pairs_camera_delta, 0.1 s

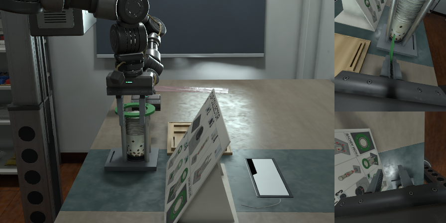R -89 23 1048, 1 95 33, -100 0 3, 40. L -82 45 1534, -1 81 -58, -100 0 2, 3. Base. Camera 625, -1 -94 -33

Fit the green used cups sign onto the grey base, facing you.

L: position x=-50 y=+6 z=-4 rotation rx=-0.1 ry=+0.2 rz=+0.2 grip=-3 | base forward=+0 left=+0 turn_left=+0.0
